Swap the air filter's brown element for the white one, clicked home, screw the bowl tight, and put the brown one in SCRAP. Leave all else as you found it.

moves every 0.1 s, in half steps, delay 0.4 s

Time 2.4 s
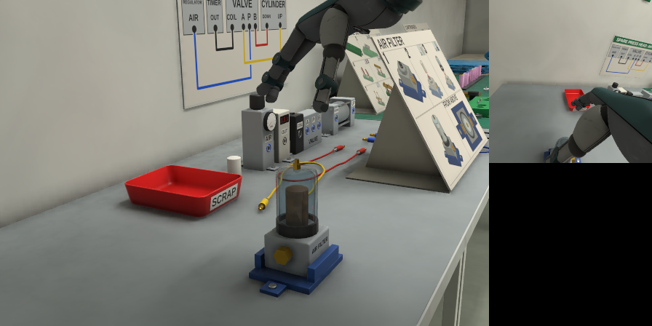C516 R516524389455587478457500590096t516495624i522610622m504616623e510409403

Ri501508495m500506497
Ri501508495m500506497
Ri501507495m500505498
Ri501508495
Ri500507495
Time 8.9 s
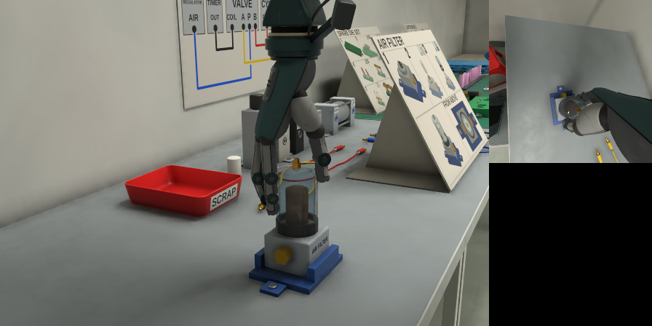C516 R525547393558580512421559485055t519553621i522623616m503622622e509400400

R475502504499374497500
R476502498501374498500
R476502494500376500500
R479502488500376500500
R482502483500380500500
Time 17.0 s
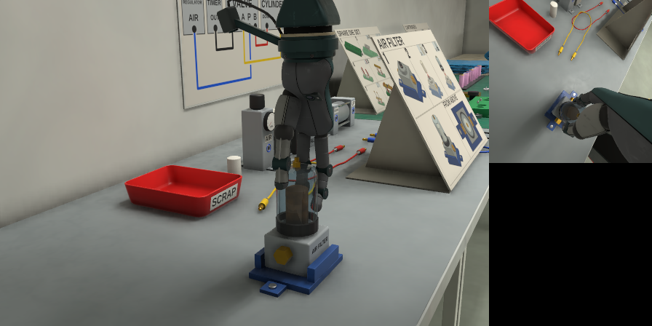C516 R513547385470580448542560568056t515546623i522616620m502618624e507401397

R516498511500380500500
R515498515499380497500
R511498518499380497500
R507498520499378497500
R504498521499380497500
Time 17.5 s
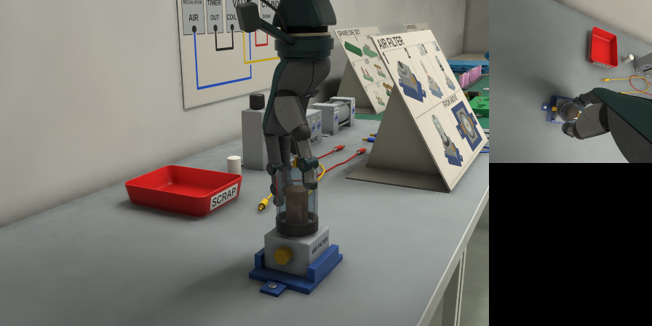C516 R520547385530580449459560569056t515546623i523615620m503618624e509401400

R499498522499380497500
R496498520499380497500
R493498521500380496500
R488498518500380496500
R485498515499380497500
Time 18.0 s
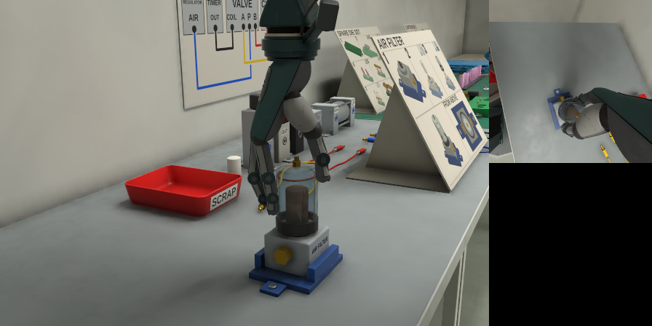C516 R524547391559581503419559497056t516546623i523615620m504617624e508400398

R483498514499380497500
R482498508499380497500
R480498503499380497500
R479498500500380500500
R482498495500380500500
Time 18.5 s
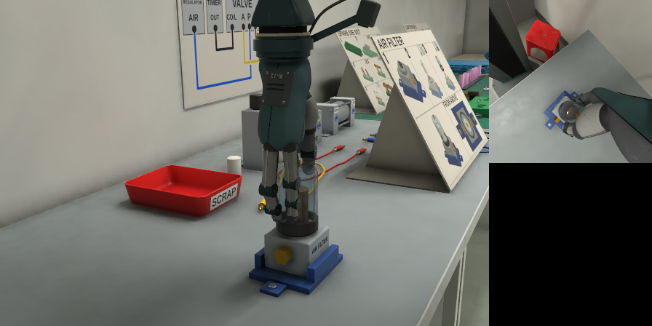C516 R520547396526580554464560429056t516546623i523616620m503618623e506400394

R484498491501386503500
R489498491501406503500
R493498492501430503500
R497498494501462503500
R497498496501486503500
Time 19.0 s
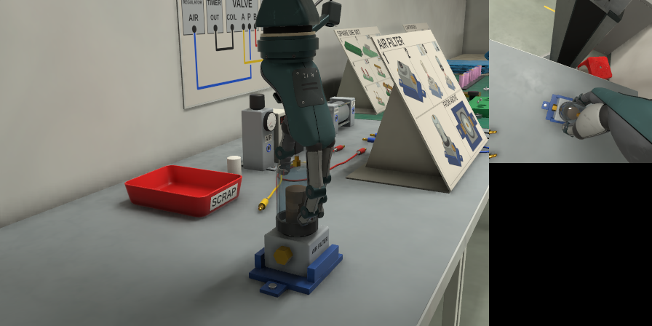C516 R514547396467581549546559434056t515546623i523616620m503618623e505400392

hold
hold
Rt499504499i500501500m500510497
Rt496473504i502508495m500519490
R501498498t497469504i503508495m500519490
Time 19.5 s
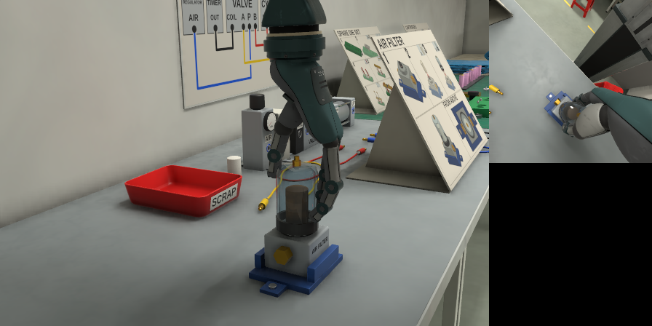C516 R512547394450581530570559459056t515547623i523616620m503618623e505400392

Rt498469503i503508495m500518488
Rt499483500i501508495m500508495
Rt501502499i500508495m501504498
Rt502511499i499507495m501501501
Rt503513498i499507494m501500501
Rt502507499i500507494
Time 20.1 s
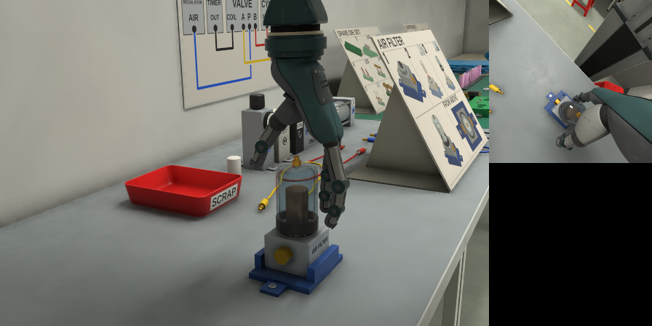C516 R512547394449580531569560459095t512519627i525621617m503638613e505400391

Rt501501500i500506495
Rt500499500i501506495
Rt500498500
R500500500500504500500t499498500i500501499
R503500504500524500500t499498500
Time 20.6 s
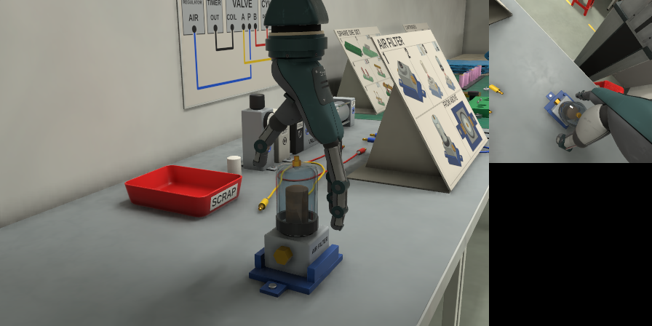C516 R512547394449580531569560459096t515526625i525630610m504643612e505400391

R505500507500552500500t499498500
R510500510500582500500t500497500
R514500512500604500500t500497501
R517500510500616500500t500497501
R521500507500620500500t499497501
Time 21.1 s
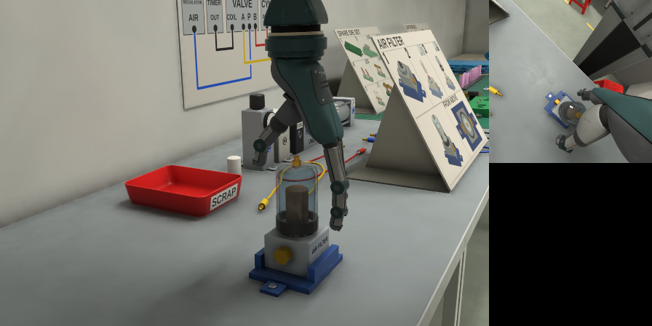C516 R512547394451580534566560454096t514523626i525635606m504642612e505400391

R522500501500622500500t499495501
R520500497500622500500t499494501
R518500492500620500500t499494500
R517500489500620500500
R515500485500622500500t500499500
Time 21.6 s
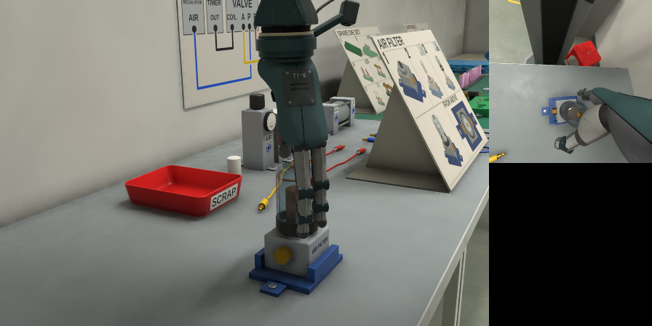C516 R517547398496580560506560420096t513519626i525635606m504642612e506400393

R511500481500622500500t500499500
R507500479500620500500
R503500479500620500500t500501500
R496500479500620500500
R493500480500622500500
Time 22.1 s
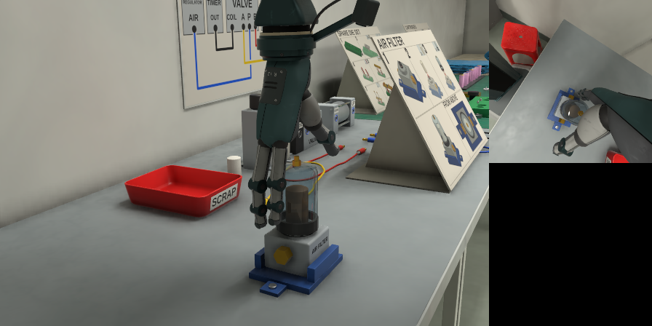C516 R524547395551580532432560458096t512512627i525635606m504642612e507400397

R489498483500622500500
R485498485500620500500
R481500489500620500500
R480500491500620500500
R479500497500622500500
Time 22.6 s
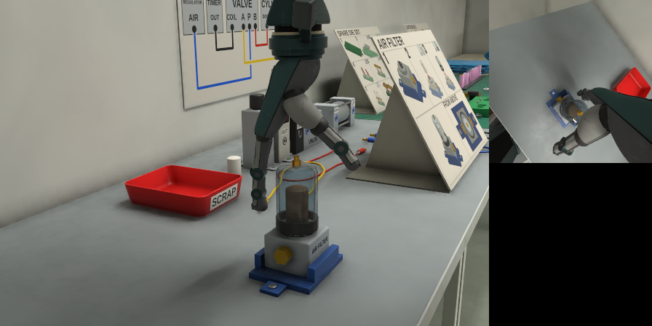C516 R524547387553580470431560539096t512513627i525635606m504642612e509400400

R478500502500620500500
R478500506500620500500
R481500510500620500500
R483500514502622501500
R486500517500622500500
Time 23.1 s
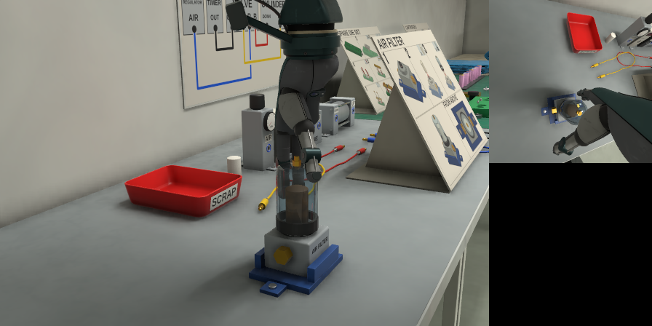C516 R518547383499580440502560580096t512513627i525635606m504642612e508400398

R491500520500620500500
R495500522500614500500
R497500517500594500500
R499500513500568500500
R501500507500538500500
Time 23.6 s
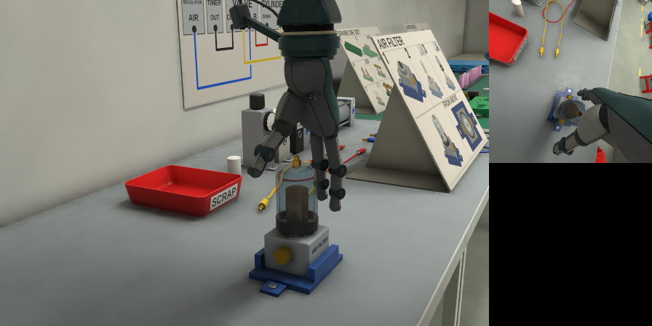C516 R511547387447580472571560537096t512513627i525635606m504642612e506401394

hold
hold
hold
Rt503492499i498489509m500485509
Rt500493499i498490508m500481512
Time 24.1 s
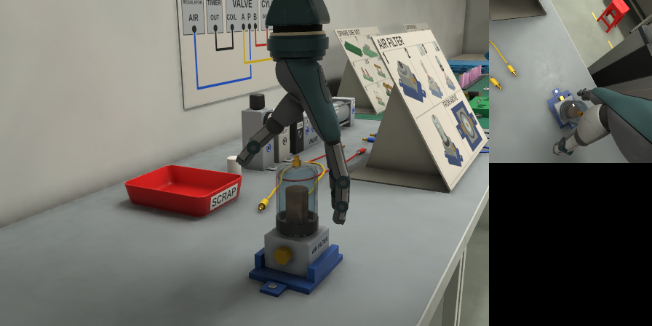C516 R510547393442580515578560481096t512513627i525635606m504642612e505400392

Rt500511501i498490508m500481511
Rt501532499i498488507m500487505
Rt504540495i499487507m500491502
Rt505534492i499488506m500490502
Rt504521493i498482508m500488503
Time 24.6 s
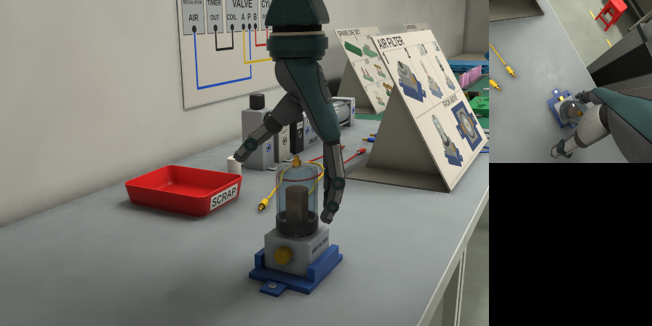C516 R510547393442580515578560480096t513507626i523626613m504628621e505400392

Rt503516493i497481507m501486503
Rt504521490m501485503
Rt506529485m502484503
Rt504529485m502482503
Rt503529485m503481504
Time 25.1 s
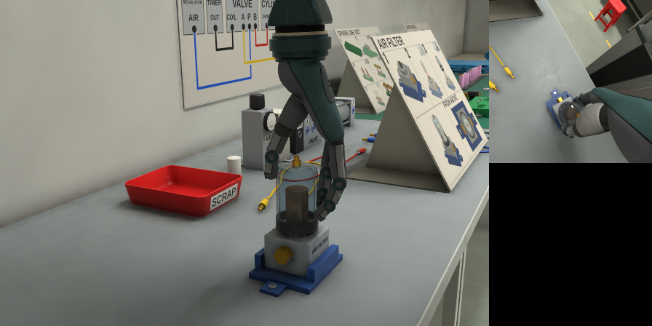C516 R511547392443581515578559480057t517545624i523616620m503618624e505401392

R492498502503496504500t501529485m503480504
R491498500502476505500
R492498498502450505500
R493498492502418505500
R495498488502394505500
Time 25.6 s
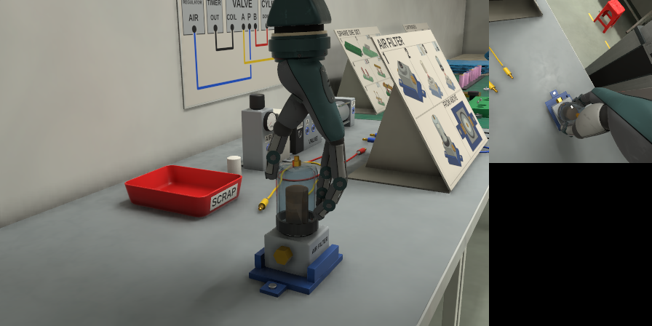C516 R511547392443581514579558480056t518545624i522615620m503616624e505400392

R500498488500382504500
R502498488500378504500
R506498490502376505500
R509498491502376505500
R512498495500378504500
